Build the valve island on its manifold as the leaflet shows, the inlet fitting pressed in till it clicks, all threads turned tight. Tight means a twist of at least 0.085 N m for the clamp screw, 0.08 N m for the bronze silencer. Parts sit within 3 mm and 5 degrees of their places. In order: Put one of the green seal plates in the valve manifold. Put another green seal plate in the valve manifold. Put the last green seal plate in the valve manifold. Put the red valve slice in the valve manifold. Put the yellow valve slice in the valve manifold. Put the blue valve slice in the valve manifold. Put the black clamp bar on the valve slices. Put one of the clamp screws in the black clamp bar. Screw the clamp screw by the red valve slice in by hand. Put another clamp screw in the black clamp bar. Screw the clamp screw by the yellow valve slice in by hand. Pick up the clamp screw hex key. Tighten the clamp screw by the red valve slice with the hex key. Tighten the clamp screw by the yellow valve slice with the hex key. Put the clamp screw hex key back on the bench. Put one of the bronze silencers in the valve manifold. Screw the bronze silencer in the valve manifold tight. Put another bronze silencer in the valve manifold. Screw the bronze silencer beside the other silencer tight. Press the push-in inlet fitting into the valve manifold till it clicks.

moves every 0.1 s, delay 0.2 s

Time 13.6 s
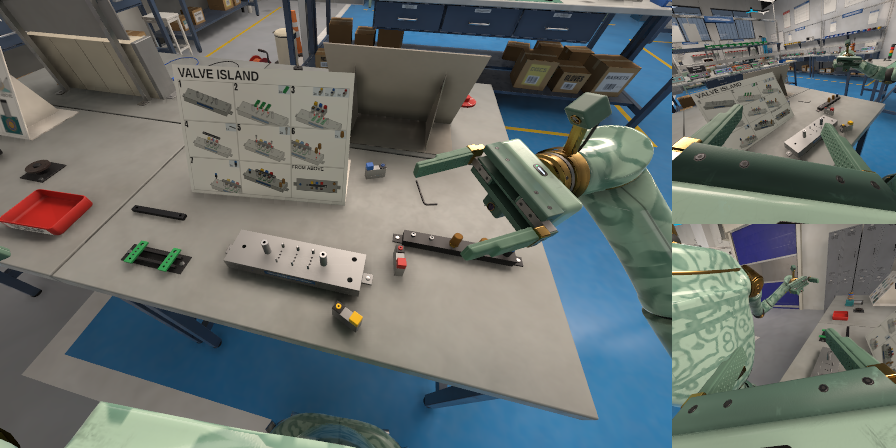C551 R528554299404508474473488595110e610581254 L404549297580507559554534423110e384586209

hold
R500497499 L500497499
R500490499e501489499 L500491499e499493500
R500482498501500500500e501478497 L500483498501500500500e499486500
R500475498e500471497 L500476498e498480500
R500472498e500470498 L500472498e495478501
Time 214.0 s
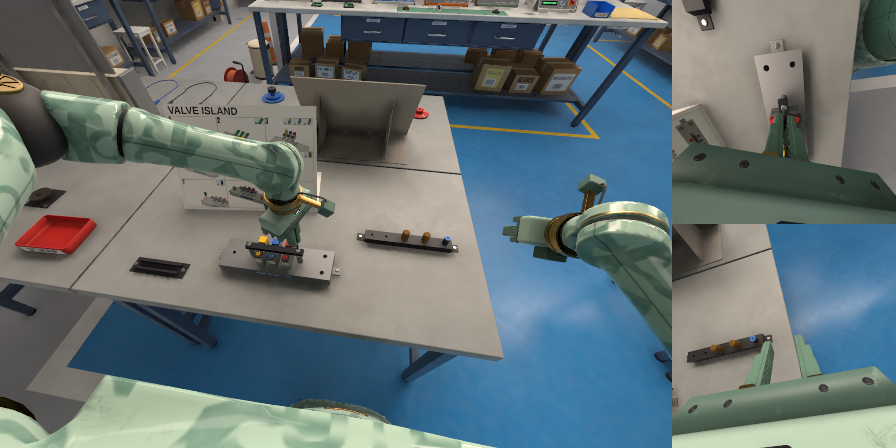C551 R595607329511577563599499485031e617586230 L475620332501600499451500413004e412535313

hold
L500502500
L500506500
L500508500
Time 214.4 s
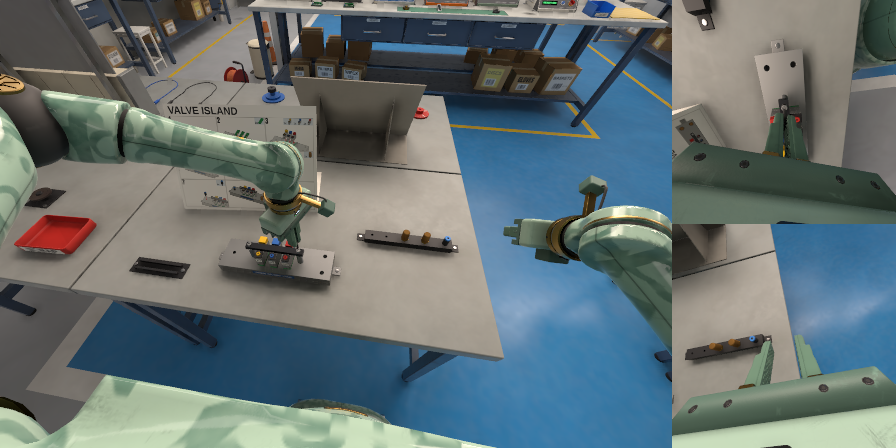C551 R595608329510577563599498486031e617587231 L475620332501600499451500413004e412535313

L500507500500502500500
L501503500500510500500
L501501500500518500500
L501501500500523500500
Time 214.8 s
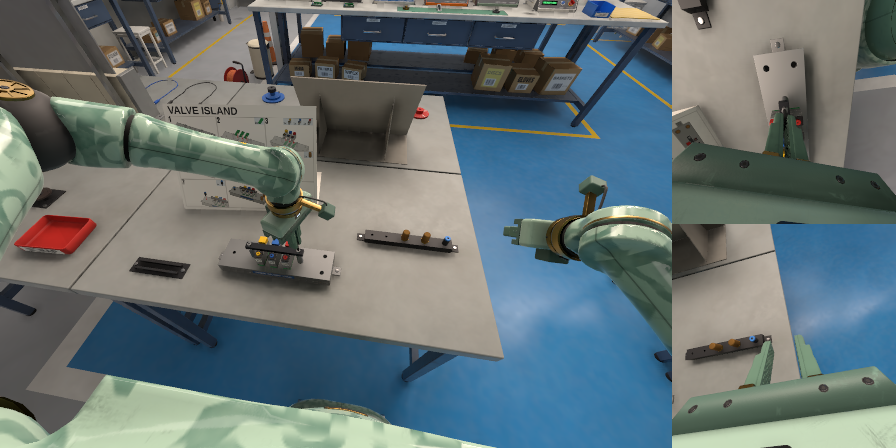C551 R595608329510577563599499485031e617587231 L475623332501600499449500414004e412537313

L501502500500524500500
L501502500500524500500
L502502500500527499500
L502501501500537499500
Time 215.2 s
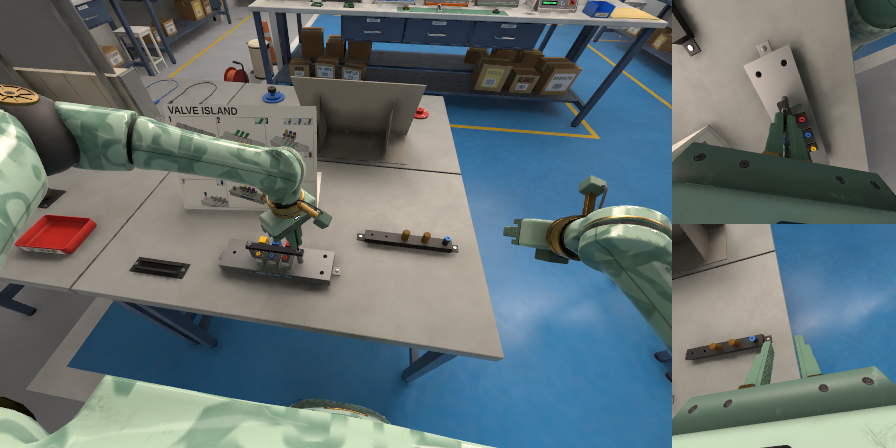C551 R595608329510577563599499485031e617587231 L475623332500600499421500438004e412539313

L503501501500549500500
L503501501500556500500
L502501500500558499500
L502501498500558499500
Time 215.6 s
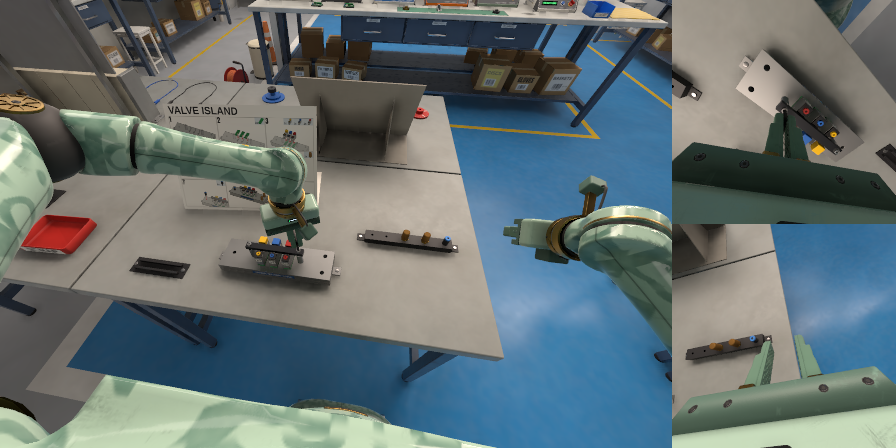C551 R595608329510577563599499485031e617587231 L476623333500600499400500499004e412542313

L502501497500559500500
L503501497500559500500
L503501496500558500500
L503501497500558500500
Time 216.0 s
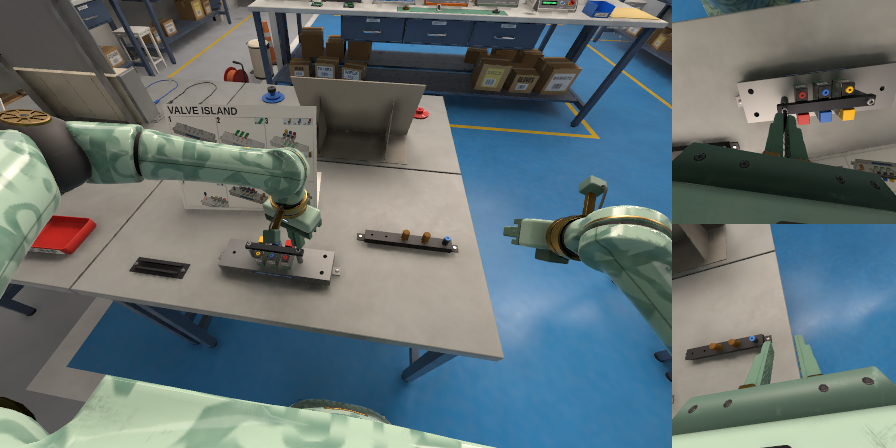C551 R595608329510577563599499485031e617587231 L477623332500600500424500566004e412545312

L502501497499557500500
L501501498499550499500
L500501498500541499500
L500501498500524499500
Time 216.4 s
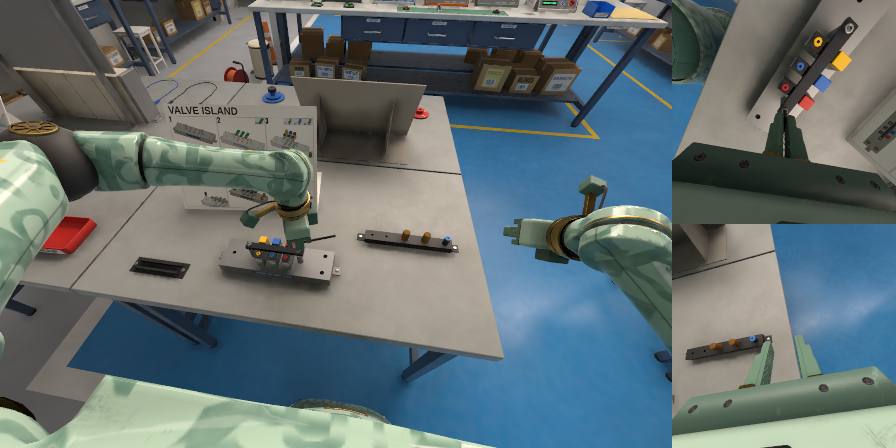C551 R595608329510577563599499485031e617587231 L478623331500600500504500600004e411549312

L500501499500509500500
hold
hold
L500501499500516500500
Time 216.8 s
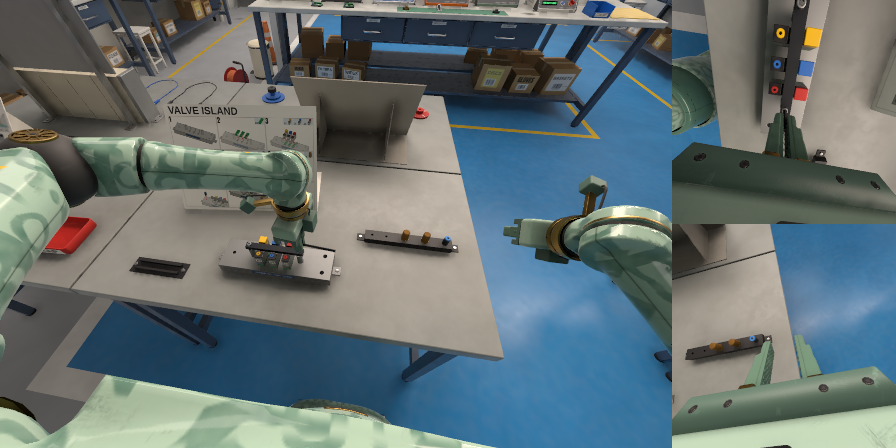C551 R595608329510577563599499485031e617587231 L478623331500600500525500597004e411549311

L500501498500533500500
L499501498500541500500
L499501498500541499500
L499501498500542499500
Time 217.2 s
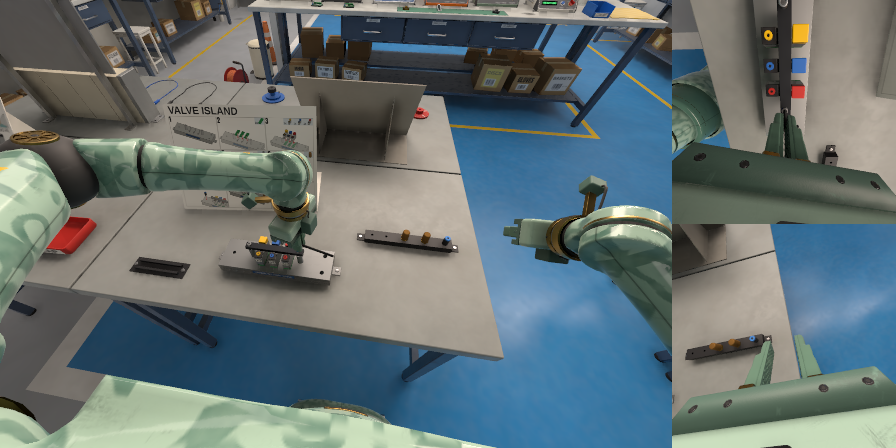C551 R595608329510577563599499485031e617587231 L477623331500600500558500582004e410551311

L499501499500539500500
L499501499500525500500
L500501500500510500500
hold
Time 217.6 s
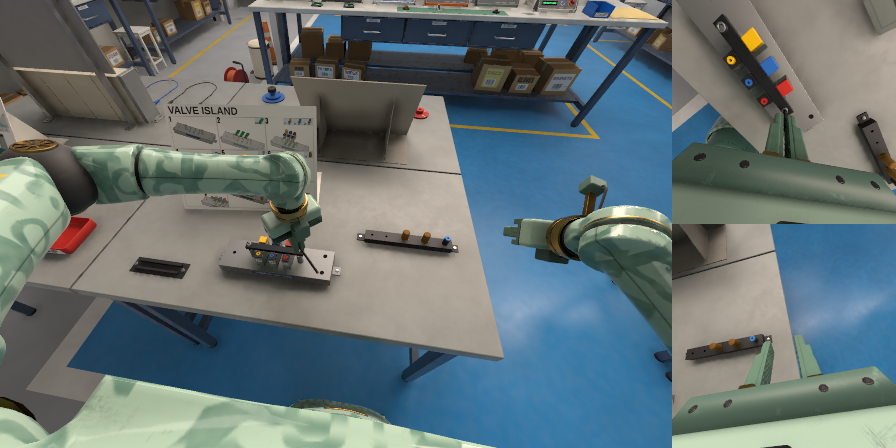C551 R595608329510577563599499485031e617587231 L477623330500600500589500546004e409553310

hold
L499501500500518499500
L499501499500535499500
L498501499500543500500
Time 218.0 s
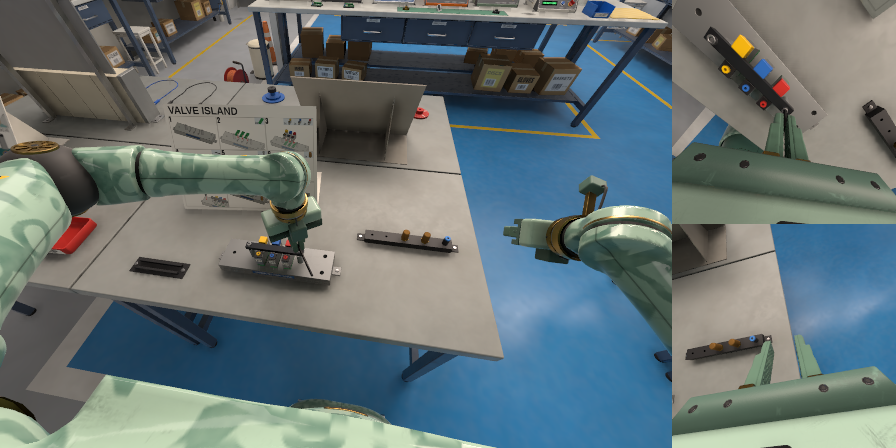C551 R595608329510577563599499485031e617587231 L477623330500600500591500540004e409553310

L498501500500541500500
L499501500500527500500
hold
hold
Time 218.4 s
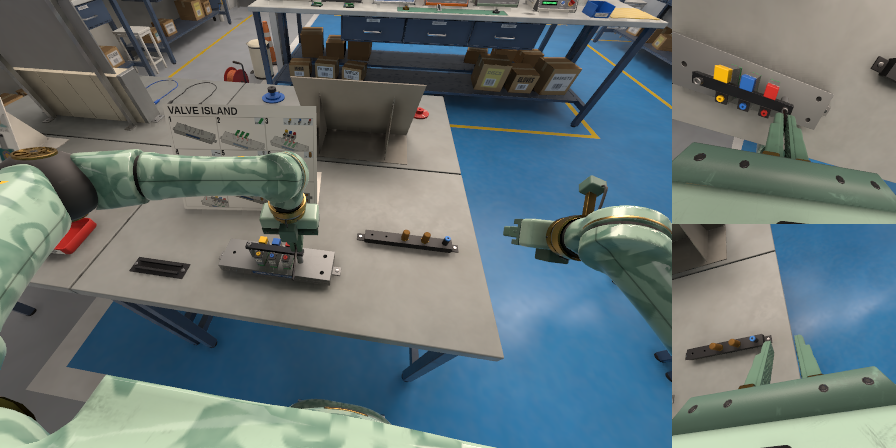C551 R595608329510577563599499485031e617587231 L476623330500600500599500486004e408555309

hold
L499501500501518499500
L499501500500533499500
L499501500500527500500
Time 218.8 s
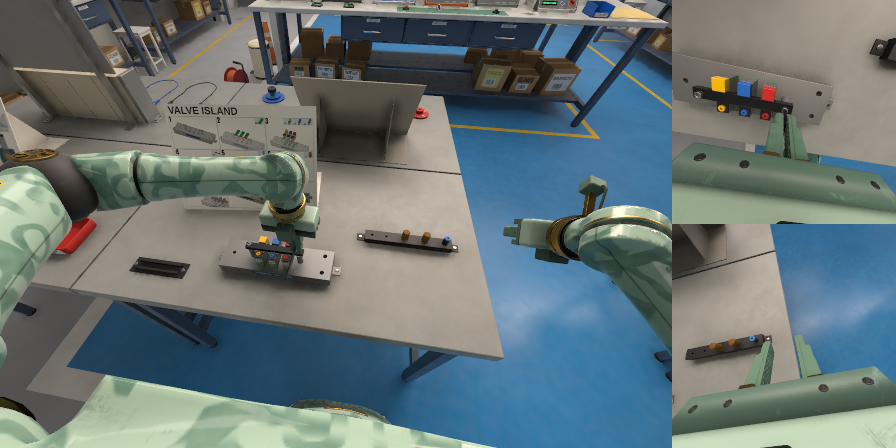C551 R595608329510577563599499485031e617587231 L476623330500600500597500474004e408555309

hold
hold
L500501500500502499500
hold
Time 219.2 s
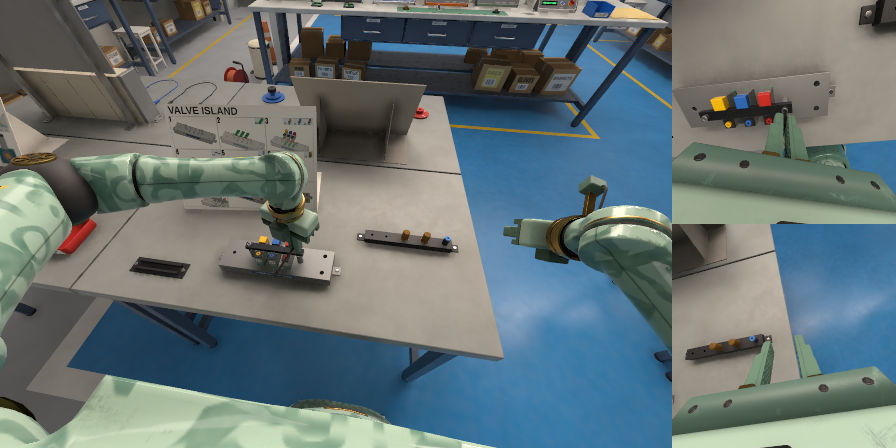C551 R595608329510577563599499485031e617587231 L475623330500600500588500453004e408556309

hold
L500501500500518500500
L499501501500533500500
L499501501500527500500
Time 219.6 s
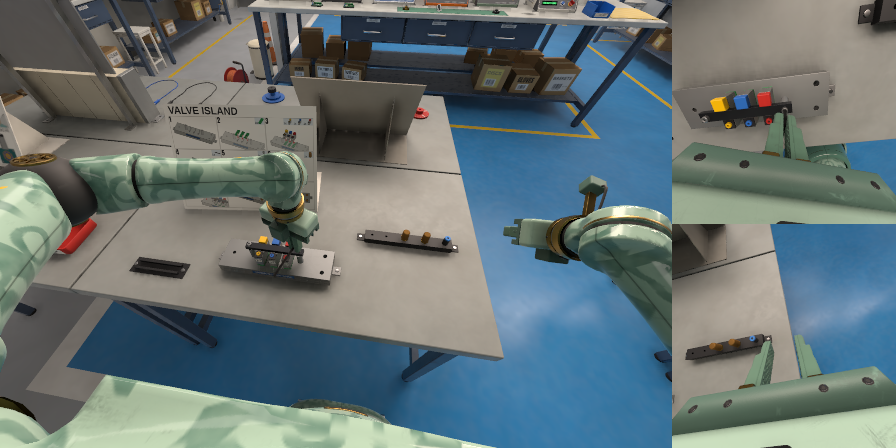C551 R595608329510577563599499485031e617587231 L475623330501600500587500451004e408556309

hold
L500501500500503499500
hold
hold
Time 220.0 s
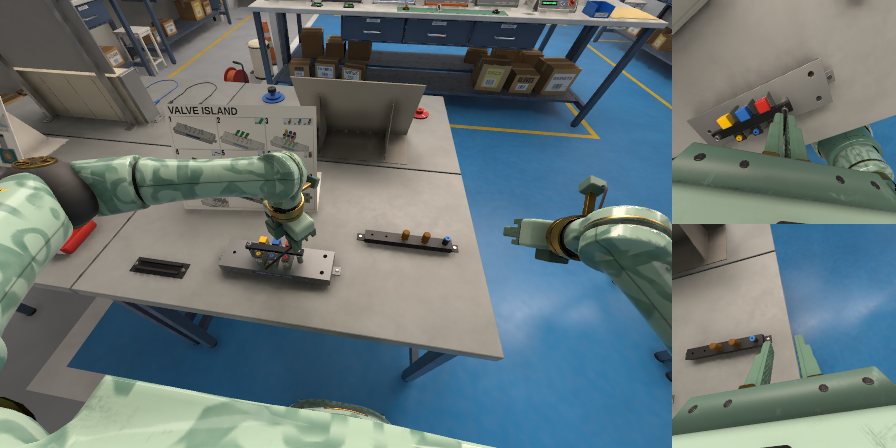C551 R595608329510577563599499485031e617587231 L475623331500600500569500428005e407557308

L500501501500519500500
L500501501500533500500
L500501501500527500500
L500501500500512499500
